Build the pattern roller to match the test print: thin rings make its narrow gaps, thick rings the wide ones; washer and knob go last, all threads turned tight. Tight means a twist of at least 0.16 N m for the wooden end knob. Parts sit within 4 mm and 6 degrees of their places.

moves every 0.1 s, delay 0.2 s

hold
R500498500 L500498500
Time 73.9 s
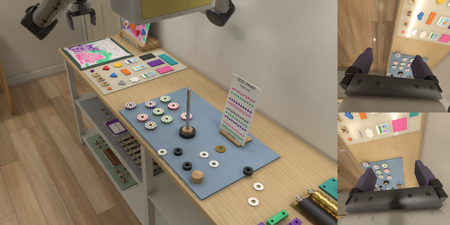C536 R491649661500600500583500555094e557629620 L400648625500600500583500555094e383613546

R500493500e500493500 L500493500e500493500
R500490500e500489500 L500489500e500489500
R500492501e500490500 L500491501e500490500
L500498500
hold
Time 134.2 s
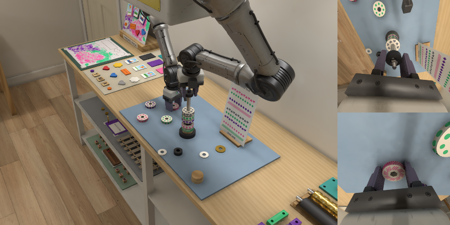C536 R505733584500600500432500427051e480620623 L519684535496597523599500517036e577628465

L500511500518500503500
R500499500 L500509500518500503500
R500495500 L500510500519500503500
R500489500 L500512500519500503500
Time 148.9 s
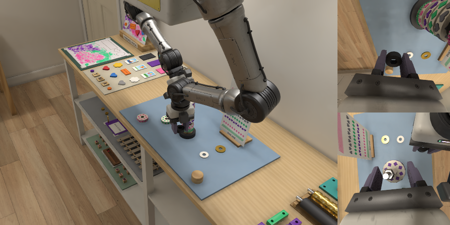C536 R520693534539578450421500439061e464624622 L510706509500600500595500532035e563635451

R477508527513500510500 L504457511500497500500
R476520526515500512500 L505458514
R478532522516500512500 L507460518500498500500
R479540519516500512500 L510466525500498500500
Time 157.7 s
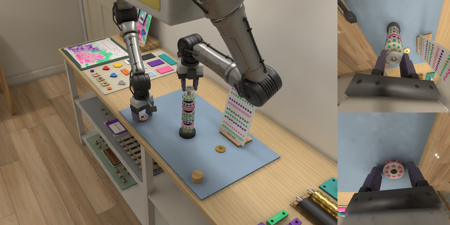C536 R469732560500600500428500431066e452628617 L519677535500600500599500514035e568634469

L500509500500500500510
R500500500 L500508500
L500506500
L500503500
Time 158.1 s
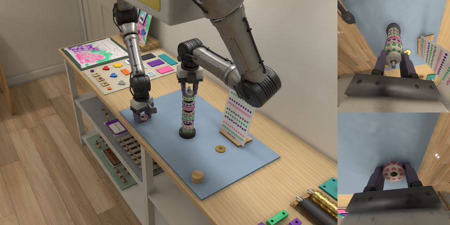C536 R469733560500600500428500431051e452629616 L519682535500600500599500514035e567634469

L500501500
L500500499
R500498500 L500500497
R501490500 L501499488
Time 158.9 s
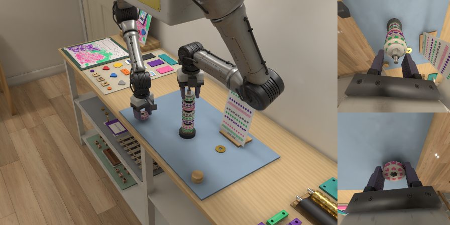C536 R471725560500600500427500432051e452626620 L521683526500600500599500514045e570633460

R527452486500507500500 L526529469500496500500
R529452486500507500500 L532540483500495500500
R528452485500507500500 L533544491500494500500
R528453486500507500500 L534546496500494500500e505496497
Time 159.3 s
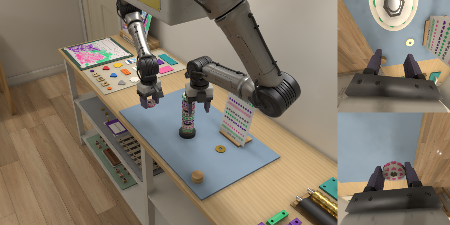C536 R480707555500600500422500438051e456623623 L529691512500600500598500518056e574628448

R528452486500507500500 L534546497500495500500
R528452485500507500500 L532545496500495500500
R530454484500507500500 L530541496500495500500
R534459482500507500500 L524531497500496500500
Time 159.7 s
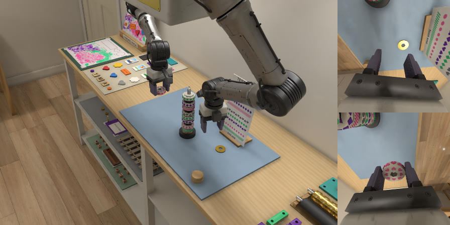C536 R493685549500600500415500447051e469621625 L545713510500600500596500527056e577626447

R538465479500507500500 L517521498500497500500
R542476477500506500500 L508511499
R543487478500505500500
R535495482500503500500
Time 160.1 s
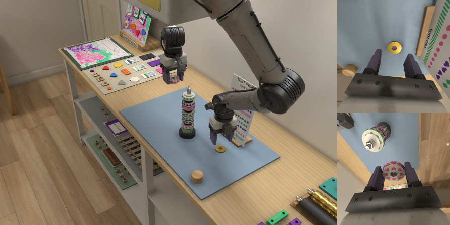C536 R508670540500600500411500455051e487620619 L552723509500600500595500531056e577626450

R524498488500502500500
R511500494
R504500498
hold
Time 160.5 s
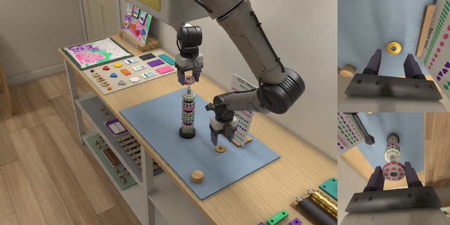C536 R519669535500600500409500458051e496620614 L552723509500600500595500531056e577626450

hold
R500510499 L500509500
R500520498 L500519500
R500521499 L499524500
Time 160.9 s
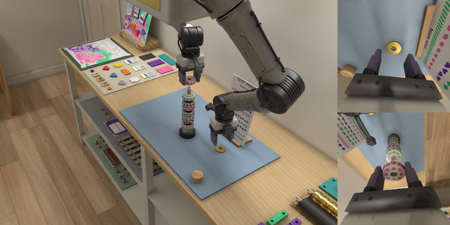C536 R520670535500600500409500458051e497620613 L552724509500600500595500531056e577627450

R500516500 L500522500500500500482
R500512500 L501515501
R500512500500500500510e494505497 L500508500
R500510500 L500503500
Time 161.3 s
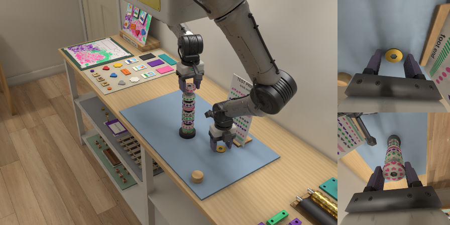C536 R519678534500600500409500458051e495622612 L552733509500600500595500531056e573630454

R500509500
R500505500 L500500500
R500502500
R500500501
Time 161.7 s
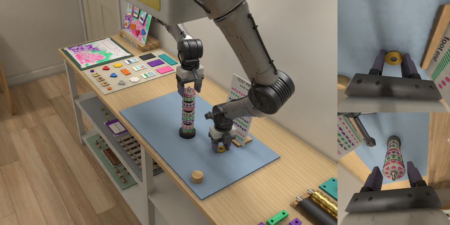C536 R520681534500600500409500458061e494624611 L552734509500600500595500531041e573630455

R499500503 L500500500
R495499511
R490498521 L500499500
R484499534 L500492501
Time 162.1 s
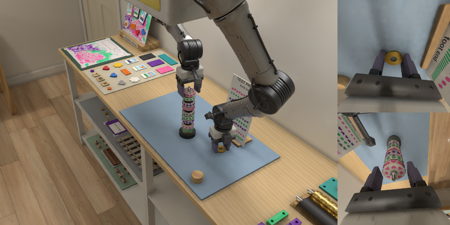C536 R519681536500600500409500458061e492623613 L552734509500600500595500531041e573630455

R481501541499499500511 L499484501
R484506533495498497500 L497474502
R490510518490498493500 L494465505e509491488
R495512505486497491500 L492460507
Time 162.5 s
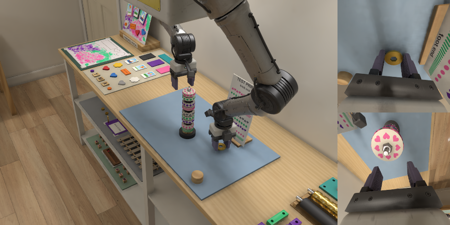C536 R512682551502600497410500457061e482617625 L551728510500600500595500531041e575628452

R498512500484496490500 L488458509
R499513497483496489500 L486457511
R499514495483496489500 L486456511
R500514494484496490500 L487456511
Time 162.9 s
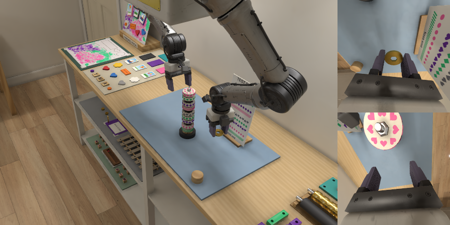C536 R511687551516596476412503452072e468615631 L547710513500600500595500531041e579625449

R501514494484495490500 L486457511
R501514494483495489500 L486457512
R500514495483496489500 L485457512500499500500
R500514495483496489500 L484458513e501502512
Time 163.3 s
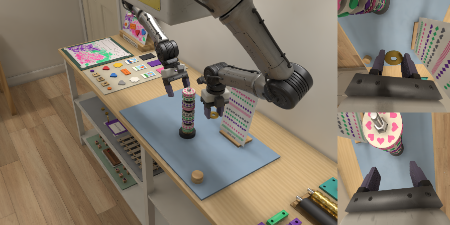C536 R511693549530586458416504447072e460616631 L542694517500600500595500531041e582623450

R500514494483496489500 L482461515
R499514494484496490500 L475468518
R500513495484495490500 L471475523
R500512496484495490500 L469484524
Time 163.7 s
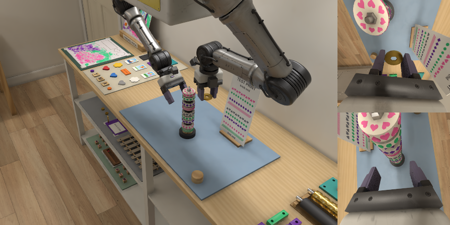C536 R511699546547565440420503440072e448621626 L533675524500600500595500532041e582624458

R499512496485496490500 L471493522
R501509497489497492500 L478499517
R500506497492498495500 L485500512
R500502499496499497500 L492500506
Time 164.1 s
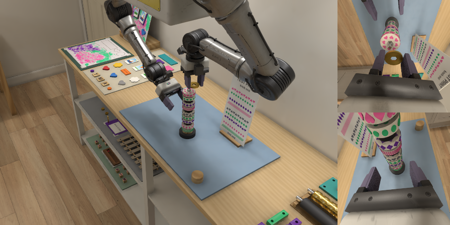C536 R511704545557546432423501436072e444625620 L522671532500600500595500532041e577628469

hold
hold
hold
L500507501
L500513501
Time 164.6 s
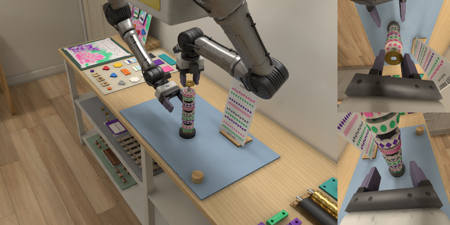C536 R511705545560540431424500435072e442627617 L519671534500600500595500532041e574630473

L500515500
L500513500
L500510500
L500506500500500500510
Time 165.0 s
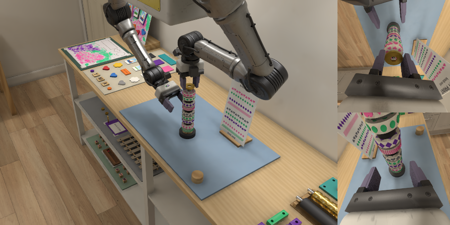C536 R511705545560541431424500435072e442627617 L519675535500600500595500532041e573630473

hold
L500501500
hold
hold
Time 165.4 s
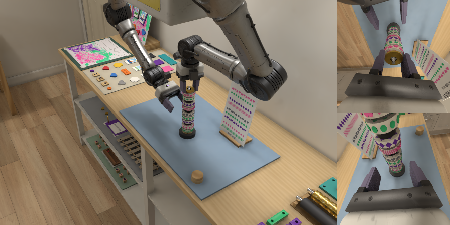C536 R511705545560541431424500435072e442627617 L519678535500600500595500532046e572631472

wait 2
L500499499
L501499497
L504499490
L507499481
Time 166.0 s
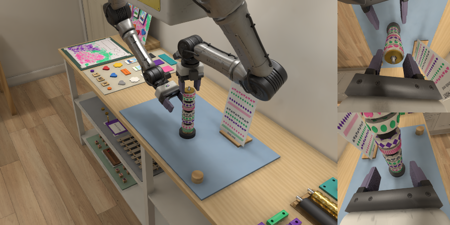C536 R511705545560541431424500435072e442627617 L520678534500600500595500532051e573631472

L510498469
L512499460500500500507
L512505454
L510514452
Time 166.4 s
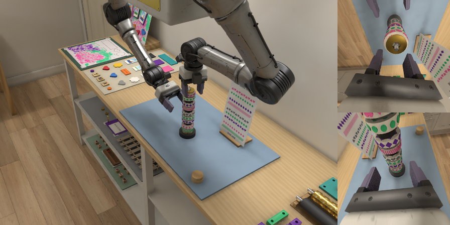C536 R511705545560541431424500435072e442627617 L523678523500600500595500532051e577628461

L506524455e500491455
L502531459
L499535461
L499536462
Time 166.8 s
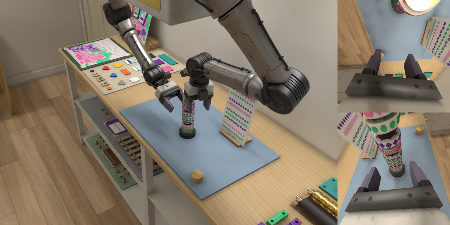C536 R511705545560541431424500435072e442627617 L526685506500600500595500532058e579624446

L499536462
L499535462
L499535461
L499535462
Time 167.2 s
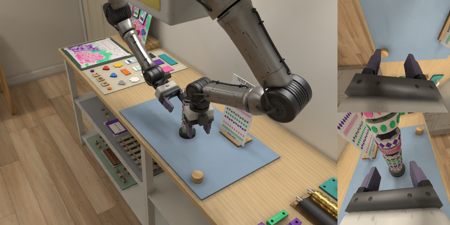C536 R511705545560541431424500435072e443627617 L526700490500600500595500532058e576622434

L500534464
L499530468
L500523475
L500515483
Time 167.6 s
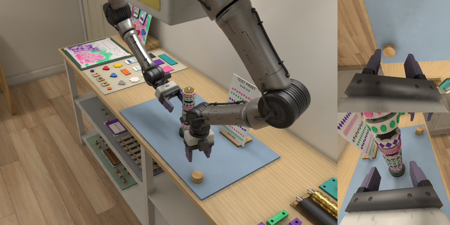C536 R511705545560541431424500435072e443627617 L526715474500600500595500532058e572621426

L500508492
hold
L500500500
hold
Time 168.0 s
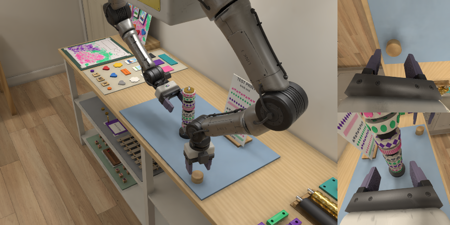C536 R511705545560541431424500435072e442627617 L525720468500600500595500532058e570621424

L500501500
L500509501
L500518501
L500523501
L500523500500500500481
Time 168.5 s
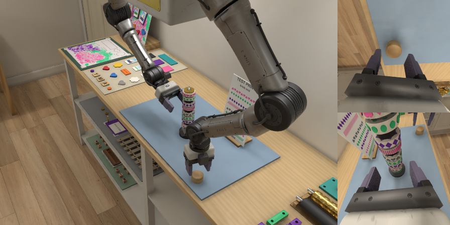C536 R511705545560541431424500435072e442627617 L526724468500600500595500532058e569623425

L500516500
L500508500
L500503499
hold
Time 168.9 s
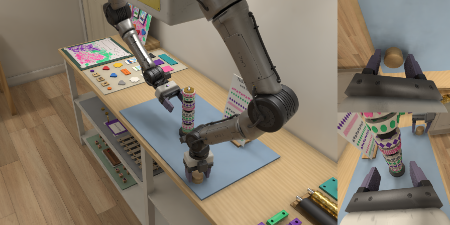C536 R511705545560541431424500435072e442627617 L526731468500600500595500532053e566626428

hold
hold
L500500500500500500495
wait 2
R501500499 L500498500
R505500495 L500490501
R509500490 L500480503500499500500
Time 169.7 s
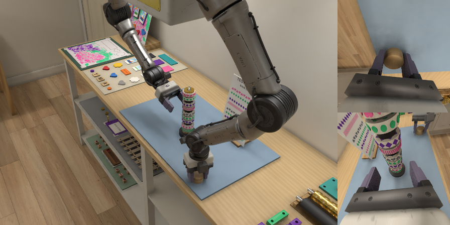C536 R511705545560541431424500435072e442627617 L525731468500600500595500532043e566626428

R512500486 L500469510500495500500
R513500484 L498462520500489500500
R514500485 L498459529500485500500
R513500485 L497459534500482500500
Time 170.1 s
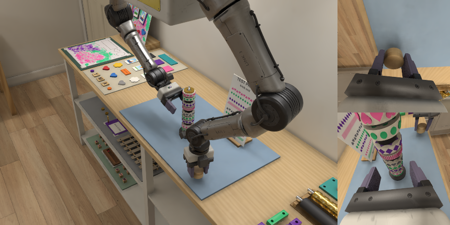C536 R514705541560541431424500435072e445629615 L525724470500600500594500535043e569623427

R512500487 L496459536500481500500
R509500489500500500472 L496459537500481500500
R506499494 L497459537500481500500e514500528
L497459536500481500500
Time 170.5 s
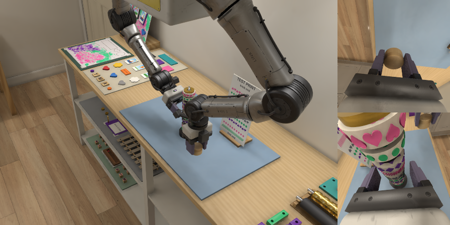C536 R519705535560541431424500435072e449632611 L524706483500600500583500556043e577621433

R500500500 L496459536500481500500
L497460536500481500500
L497461536500481500500
L497463537500481500500
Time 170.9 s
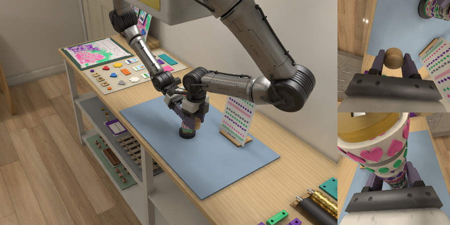C536 R521705533560541431424500435053e450633610 L523689498500600500564500577043e583621446

L496468541500482500500
R500501500500500500492 L496475544499483500500
L495483546500485500500
L496491545500487500500e496496544
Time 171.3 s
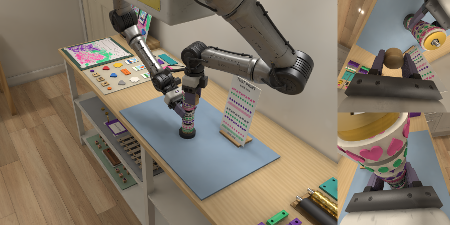C536 R521705533560540431424500435051e450633610 L521673514500600501541499591043e587619466

L497496536500491500500
L498499525500494500500
L499500512
hold
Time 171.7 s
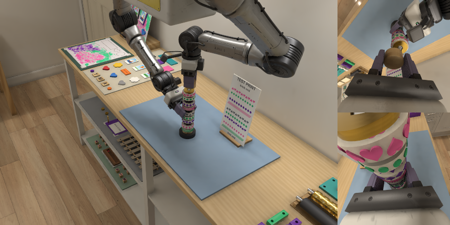C536 R521705533560540431424500435051e450633609 L519668533500600500522500598043e586617487

hold
L500500500
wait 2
L500505500500492500500
L500509500500484500500
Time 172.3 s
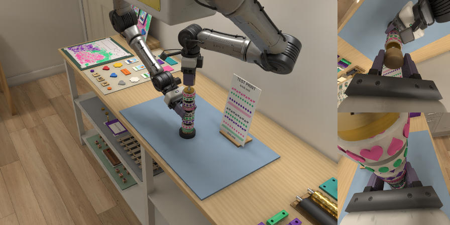C536 R521705533560540431424500435051e450633609 L519668535500600500521500598043e586617488

L500510500500481500500
L500508500500479500500
L500505500500473500500
L500502500500466501500e505491509
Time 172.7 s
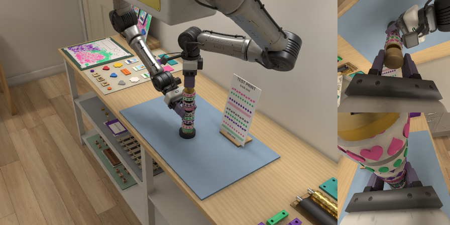C536 R521705533560540431424500435051e450633609 L519672535500600500499500600043e587614491

L500500500500462501500
L500500499500461500500
L500499501500461500500
L500500500500464500500
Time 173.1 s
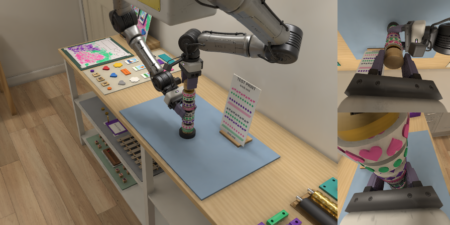C536 R521705533560540431424500435051e450633610 L519673535500600500457500590043e589611495

L500502500500477500500
L500504500500495500500e499501500
L500504500500522500500e496516483
L500502500500544500500e493526472
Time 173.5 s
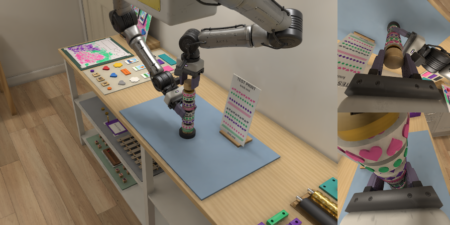C536 R521705533560540431424500435051e450633610 L519673535500600500420500560043e591603504

L500501500500555500500
L500501500500558500500
L500501500500558500500
L500501500500558500500e481529468
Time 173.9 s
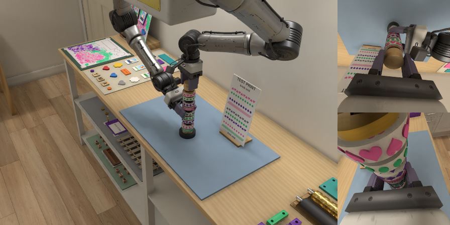C536 R521705533560540431424500435051e450633610 L519674535500600500459500591043e589611494

L500501500500558499500
L500501500500558499500
L500501500500559500500
L500501500500558500500e471524472
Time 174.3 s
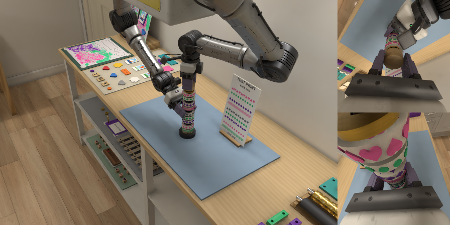C536 R521705533560540431424500435051e450633610 L519674535500600500540500592043e581623482

L500501500500557500500
L500501500500558500500
L500501500500558500500
L500501500500557500500
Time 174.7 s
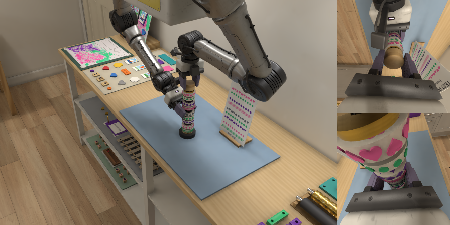C536 R521705533560540431424500435051e450633610 L519674535500600500595500532043e570632471

L500501500500557500500
L500501500500557500500
L499501500500558500500
L499501500500558500500e452512485
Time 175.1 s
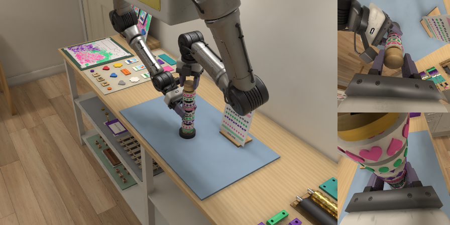C536 R521705533560540431424500435051e450633610 L519674535500600500582500443043e552641461

L499501500500557500500
L499501500500557500500
L499501500500557500500
L499501500500557500500
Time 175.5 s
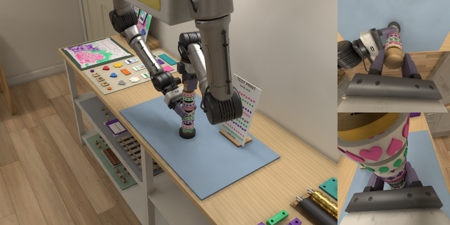C536 R521705533560540431424500435051e450633610 L519674535500600500523500403043e537644457

L499501500500557500500
L499501500500557500500
L499501501500557500500
L499501501500554500510e451491509
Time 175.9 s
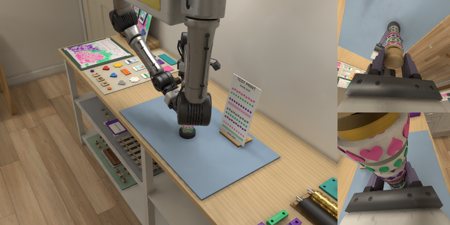C536 R521705533560540431424500435051e450633610 L519674535499600500435500424043e509644455

L499501500500536500500
L500500500500512500500
L500500501500481500500
L500500501500457500500
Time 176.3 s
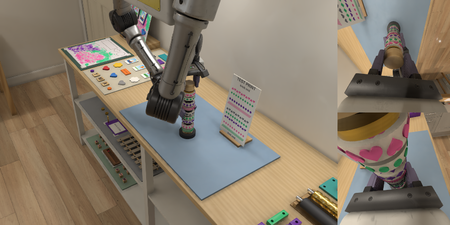C536 R521705533560540430424500435051e450633610 L519674534500600500403500476043e496642457

L501500500500445499500
L501500500500443500500e556507495
L500500500500443500500
L501500500500443500500
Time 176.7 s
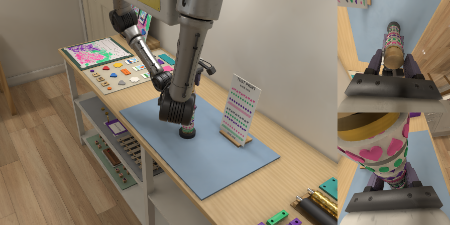C536 R521705533560540431424500435051e450633610 L519674535500600500434500425053e515645455

L499500500500443501500
L500500500499443501500
L500500500500443500500
L501500501500444500500
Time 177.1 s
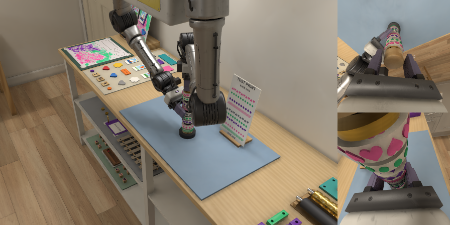C536 R521705533560540431424500435051e450633610 L519674535500600500511500401053e536645456

L500500500500444500500
L500500500500443500500
L500499500500443501500
L500499501499443501500
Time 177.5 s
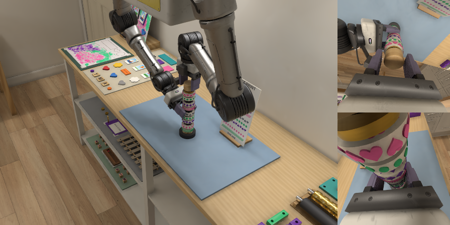C536 R521705533560540431424500435051e450633610 L519674535501600500581499441053e555640462

L500500500500444500500
L500500500500444500500
L500500500500443500500
L500500501500443500500
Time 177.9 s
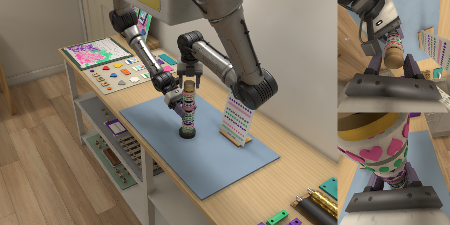C536 R521705533560540431424500435051e450633610 L519674535500600500600500510053e567635468

L500500500500443500500
L500499500499443500500e522477525
L500499500499443500500
L499500500500444501500
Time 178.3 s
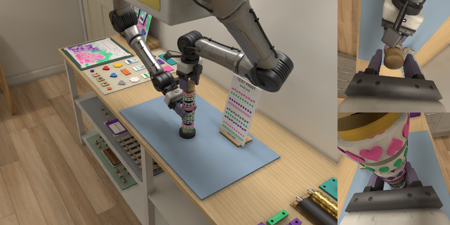C536 R521705533560540431424500435051e450633610 L519674535500600501560499580053e579625479

L501500500500444500500
L501500500500443500500e511479523
L500500500500443500500e505491510
L499500500499447500486e501499502
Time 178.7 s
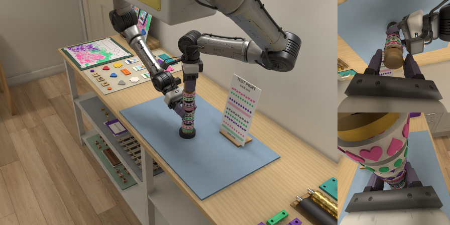C536 R521705533560540431424500435051e450633609 L519674535500600500482500598053e587614491

L499499500500464500500
L500500500500484500500e501499501
hold
hold
